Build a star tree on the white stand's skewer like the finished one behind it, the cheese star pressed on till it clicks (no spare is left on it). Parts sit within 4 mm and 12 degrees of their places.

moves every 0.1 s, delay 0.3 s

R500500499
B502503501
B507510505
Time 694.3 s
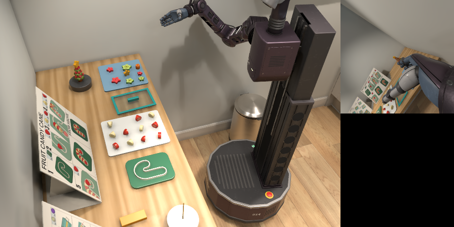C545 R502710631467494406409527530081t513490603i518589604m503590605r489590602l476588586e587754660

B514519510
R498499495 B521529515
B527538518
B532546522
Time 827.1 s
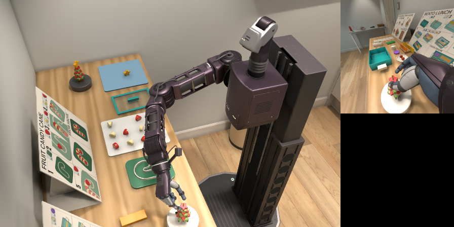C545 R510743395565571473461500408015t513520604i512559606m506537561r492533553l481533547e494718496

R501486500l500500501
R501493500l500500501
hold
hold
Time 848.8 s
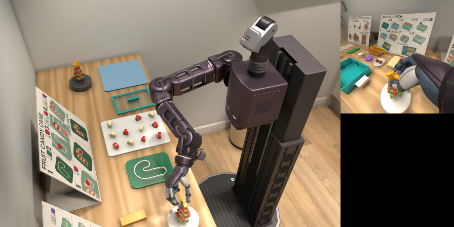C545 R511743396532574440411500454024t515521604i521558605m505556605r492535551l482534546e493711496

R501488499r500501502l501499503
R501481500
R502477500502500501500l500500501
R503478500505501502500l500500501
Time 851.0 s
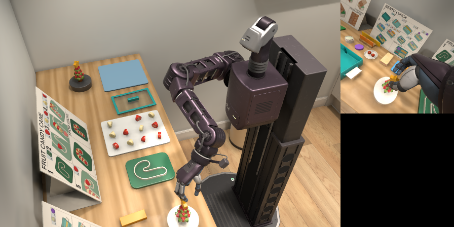C545 R517732394512596473409500459026t513520605i520559605m505558606r492534555l482533550e509682479

Rt502550463i500527483m498541482r494582512l481563519
Ri500510491m499523486r497563486l487559498
Rt491513491i500504495m499509493r500520490l496531489
Rt496500501i499486509m500498501r500503497l501511491
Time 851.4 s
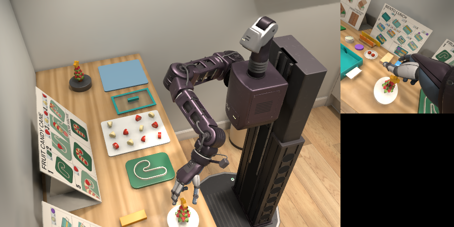C545 R517732394512596473409500459037t558554588i522607594m505601605r488557598l479541577e509682479

Rt500490510i497443512m500458516r501477512l501497501
Rt494482517i495422485m500419498r504435505l506465511
Rt484475518i496440458m501422463r506420472l513436494
Rt482481512i498476461m502456451r505446450l513443467
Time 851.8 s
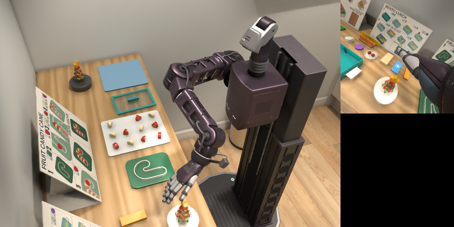C545 R517732394512596473409500459021t550585564i522614587m504623592r486615589l466598577e509682479

Rt486487506r502483458l513473460
Rt494496500i500500495l504495478
Rt498498500i500501496m500500494r500500495
Rt499498500r500500498l500501497
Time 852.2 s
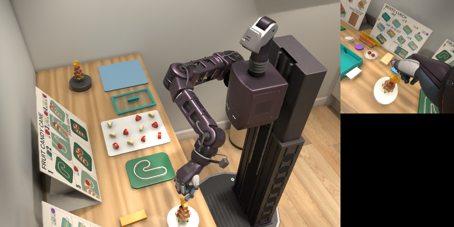C545 R517732394512596473409500459000t535561584i517535560m505534567r491532568l478535570e509682479

R500504500l500500498
R500509500
R501516500l500500499
R501521501
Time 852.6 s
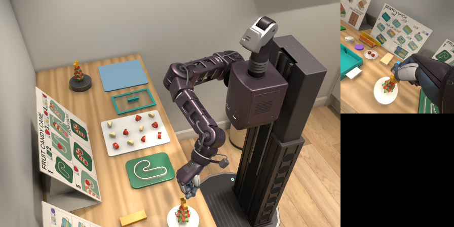C545 R517732394512596473409500459000t529556585i517536554m504533554r492531550l482531548e509682479

R501522501e496517498
R501519501e495520499
R501515500e496518499
R500511500e498511499
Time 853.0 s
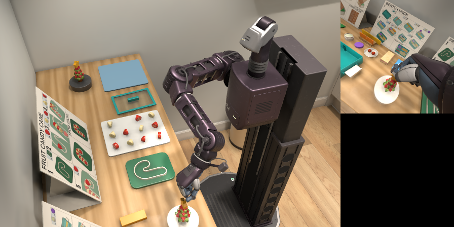C545 R517738394512596473409500459000t529555586i517536553m504533554r492532549l481531546e508686478

R500509500
R501508500
R502509500m500501500
R502511499i500499500e499511499
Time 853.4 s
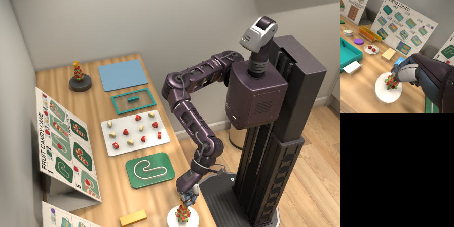C545 R517744394512596473409500459000t529555586i517536553m504533554r492532549l481531546e506692478

R501513499e498516499
R501514498e498518499
R501515498m500500501e499514499
Re500508499
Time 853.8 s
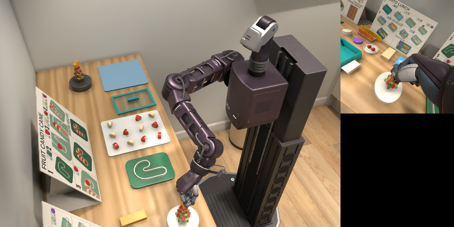C545 R517745395511595472409498460000t529555585i517536553m505534553r492532549l481531546e506694478

hold
hold
hold
R501517498t499500501
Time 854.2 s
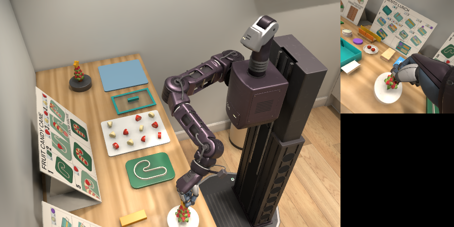C545 R517746395510595472409497459000t529555585i517535553m505534553r492532549l481531546e506697478

R501520498m500501502
R500523498
R500525498
R498502496500500500500
R497502496t498499501
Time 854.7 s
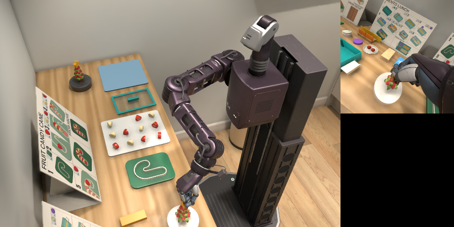C545 R517746395509595471409496459000t529555585i517535553m505534553r492532549l481531546e506697477

hold
Rt499500500
R501503499
Rm499500501
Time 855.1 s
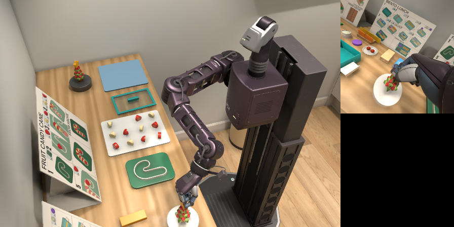C545 R516745394508595471409495460000t529555586i517535553m505534554r492532549l481531546e506697478

R501501499
R501497499
R501489498501500499500
R501481499501500499500
R502476500502499498500m500500499e503481501
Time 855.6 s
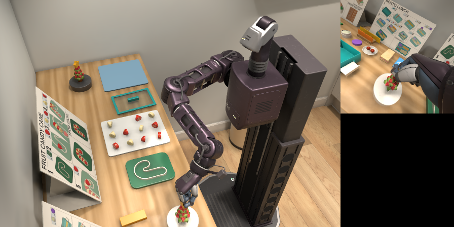C545 R516745394508595471409496460000t529555586i517535553m504534554r492532549l481531546e505697478

R503474501502499497500t500501500m501500499e505474501
R503478501e505477501
R503485500501500498500e505482501
R502492500t500500499
